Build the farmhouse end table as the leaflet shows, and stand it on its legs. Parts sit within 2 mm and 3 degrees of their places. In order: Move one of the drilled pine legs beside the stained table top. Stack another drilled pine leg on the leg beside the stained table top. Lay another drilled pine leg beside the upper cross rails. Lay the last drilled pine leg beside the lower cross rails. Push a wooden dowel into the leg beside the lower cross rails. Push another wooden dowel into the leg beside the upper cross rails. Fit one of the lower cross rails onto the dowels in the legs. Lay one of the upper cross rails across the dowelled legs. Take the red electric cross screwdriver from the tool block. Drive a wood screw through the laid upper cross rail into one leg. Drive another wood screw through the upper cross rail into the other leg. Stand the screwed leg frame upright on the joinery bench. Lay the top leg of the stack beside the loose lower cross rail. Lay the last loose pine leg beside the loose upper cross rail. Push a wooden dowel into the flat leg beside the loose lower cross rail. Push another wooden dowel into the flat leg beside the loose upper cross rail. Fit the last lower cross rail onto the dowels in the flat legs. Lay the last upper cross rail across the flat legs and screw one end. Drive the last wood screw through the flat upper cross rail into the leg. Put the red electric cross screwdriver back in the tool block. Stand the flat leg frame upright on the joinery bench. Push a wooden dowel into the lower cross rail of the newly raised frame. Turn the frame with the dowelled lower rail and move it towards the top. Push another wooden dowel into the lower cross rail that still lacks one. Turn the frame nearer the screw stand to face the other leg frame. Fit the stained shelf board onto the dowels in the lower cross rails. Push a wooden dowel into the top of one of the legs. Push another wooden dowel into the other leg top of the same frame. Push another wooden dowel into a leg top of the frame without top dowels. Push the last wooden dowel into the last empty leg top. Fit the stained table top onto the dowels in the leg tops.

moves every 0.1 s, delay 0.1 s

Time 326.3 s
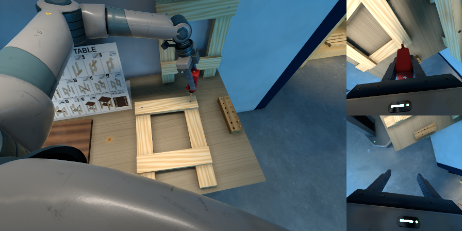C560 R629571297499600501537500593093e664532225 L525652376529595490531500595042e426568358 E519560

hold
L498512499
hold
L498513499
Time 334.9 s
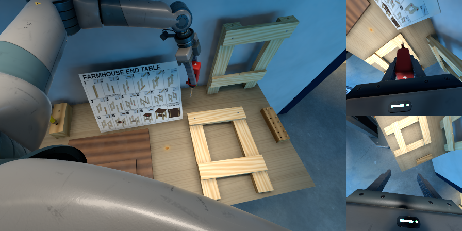C560 R628570296499600501537500593093e664532223 L524642374529595490532500595042e424561358 E519560

L494496498
L488492497500499500500
L476484495500498500500
L462476493500497500500
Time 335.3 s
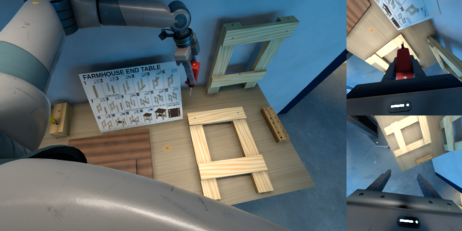C560 R628570296499600501537500593093e663532223 L522640374529595491531500595042e421560357 E519560

L447467491500496500500
L435460488500495500500
L427456487500494500500e430475474
L423455486500494500500e428475468
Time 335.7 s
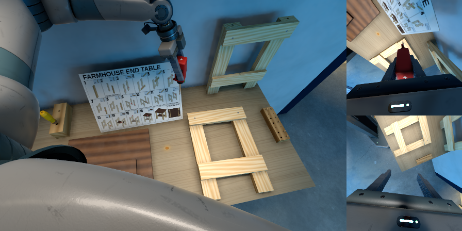C560 R628570296499600501537500593093e664532223 L504630371530595493526499596042e403555352 E519560

L422454486500494500500e429477464
L422454485500494500500e432480458
L422453485500494500500e435482454
L422453485500494500500e438483450
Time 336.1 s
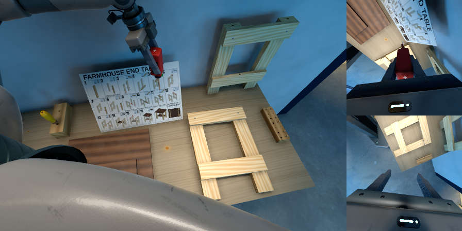C560 R628571296499600501537500593093e664532223 L481616367531595495520498598042e381548339 E519560

L422453485500494500500
L422453485500494500500
L421456486500494500500
L419460487500494501500
